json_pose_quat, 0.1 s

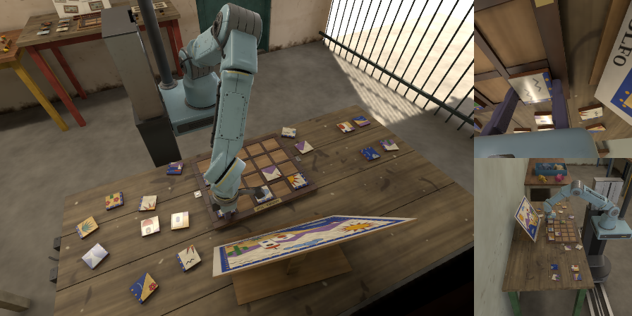R -39 -566 33, -6 -3 -100, 1 -100 2, 51. Base. Camera -113 -899 656, 22 63 -75, 93 -37 -4
{"arm": {"position": [-0.039, -0.566, 0.033], "rotation": [0.012, 1.000, 0.003, -0.028], "gripper": 0.051}, "base": [0.000, 0.000, 0.000]}

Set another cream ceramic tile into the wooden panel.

{"arm": {"position": [-0.039, -0.567, 0.031], "rotation": [0.000, 1.000, 0.003, -0.020], "gripper": 0.046}}
